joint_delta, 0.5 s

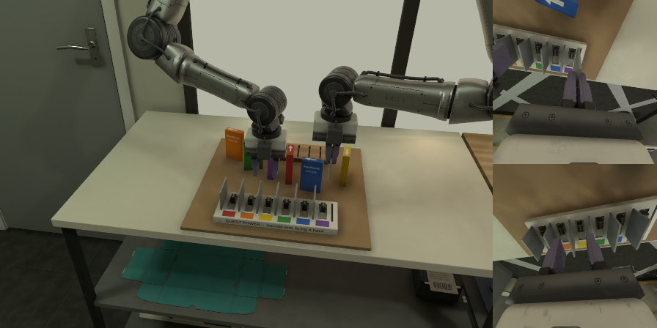R joints 26 24 -103 104 20 -76 -108, 160 -52 125, 0 0 -100, -43 90 0, 37. L joints 1 32 -82 120 5 -88 -72, 92 87 178, 0 0 -100, -42 91 0, 3. Torso joints 650. Base. Camera 888 405 692, -69 -49 -54, -57 82 -1

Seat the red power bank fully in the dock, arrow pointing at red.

R402508426581365420596500 L519512512364529643469497 B500500500
